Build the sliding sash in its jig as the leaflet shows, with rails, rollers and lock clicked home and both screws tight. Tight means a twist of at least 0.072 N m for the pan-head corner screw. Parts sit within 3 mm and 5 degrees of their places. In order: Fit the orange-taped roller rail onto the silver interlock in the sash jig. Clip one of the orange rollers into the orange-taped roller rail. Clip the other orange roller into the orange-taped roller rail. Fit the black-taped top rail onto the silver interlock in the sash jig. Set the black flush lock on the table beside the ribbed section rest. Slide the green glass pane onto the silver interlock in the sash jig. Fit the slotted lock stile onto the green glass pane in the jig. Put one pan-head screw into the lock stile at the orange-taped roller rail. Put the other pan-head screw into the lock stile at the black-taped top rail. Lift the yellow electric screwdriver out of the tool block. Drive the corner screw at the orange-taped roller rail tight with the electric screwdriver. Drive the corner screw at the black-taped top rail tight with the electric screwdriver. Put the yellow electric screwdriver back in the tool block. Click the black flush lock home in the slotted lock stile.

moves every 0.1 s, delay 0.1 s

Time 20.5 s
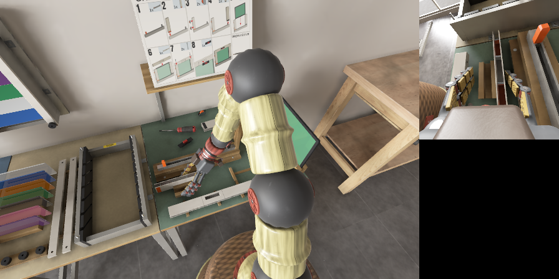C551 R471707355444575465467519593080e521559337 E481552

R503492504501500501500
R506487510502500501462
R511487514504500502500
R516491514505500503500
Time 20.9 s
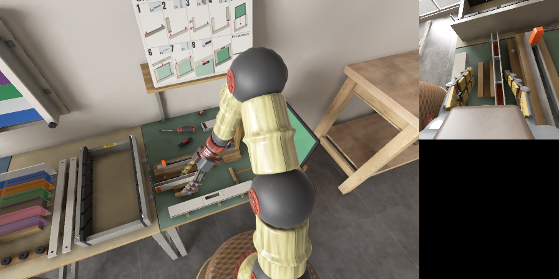C551 R472704357443575466468517593080e522557336 E481552

R522494514506500503500
R525497514507500504500
R525499513507500504500
R522500511506500503500
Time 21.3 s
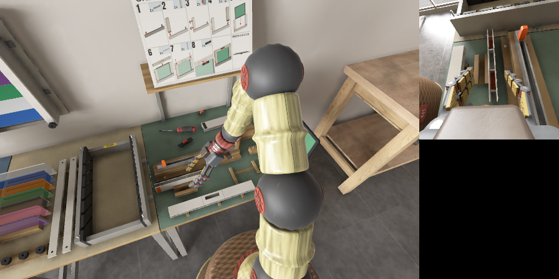C551 R481702364439575473467507594080e529556336 E481552

R513503507505500502500
R503508502503500501500
R495510498
R492508497
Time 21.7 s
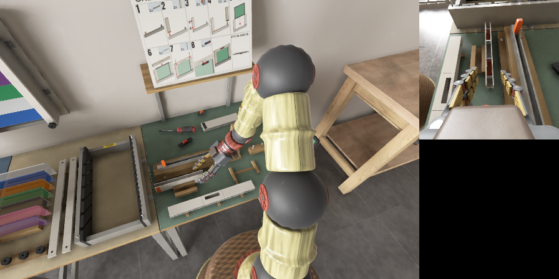C551 R486704368437574478466499594055e533558338 E481552

R495504497501500500500
hold
hold
R501498499500500500460
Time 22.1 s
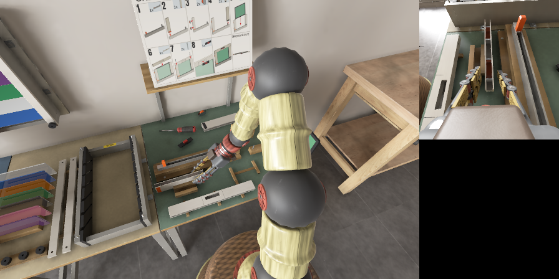C551 R484707367437574478466499594042e532559339 E481552

R500499499500500500460
R500499499500500500460
hold
R501498500500500500462
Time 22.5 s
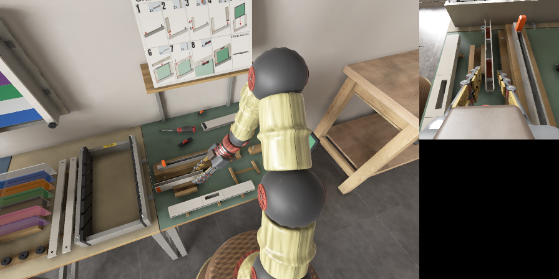C551 R484707367437574478466499594038e532559339 E481552

hold
hold
R500499498
hold
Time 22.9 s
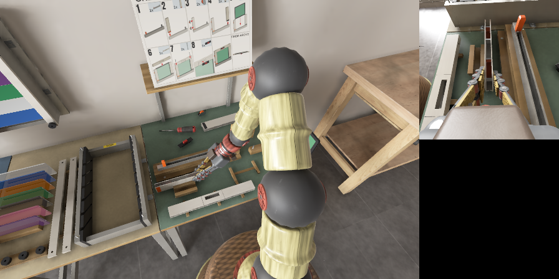C551 R484707367437574478466499594018e532559339 E481552

hold
R500497499
R500488499
R500477499
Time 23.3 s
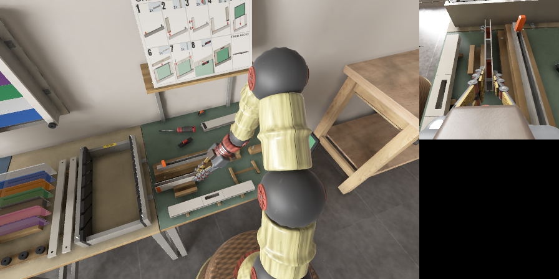C551 R484707367437574478467499594018e532559339 E481552

R498468501502501501500
R494463504504502501500
R487458509508503501500
R482456514512504502500
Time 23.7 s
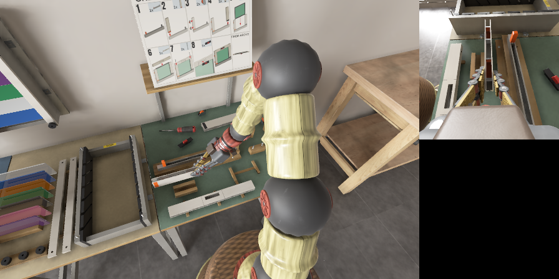C551 R483694368436575482468496595018e532550329 E481552

R479458518515506501500
R478463522516507500500
R478472526516507498500
R479480530515507497500
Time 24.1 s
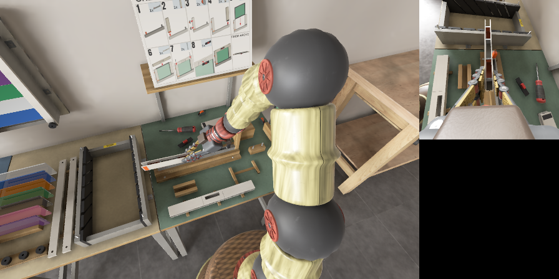C551 R474677376435576503476476594018e530539312 E481552

R480487533515507496500
R481491534515507494500
R481492534515507492500
R481492534515507491500
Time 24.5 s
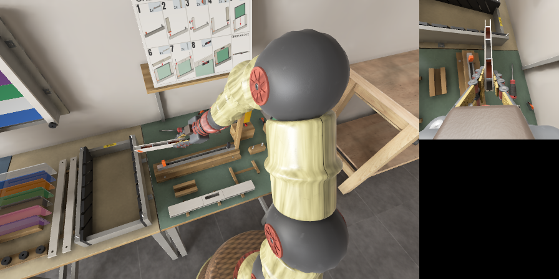C551 R465671390443577527483457589018e525537306 E481552

R482492534514507490500
R483492531512507490500
R488493522508505492500
R494495512504503495500
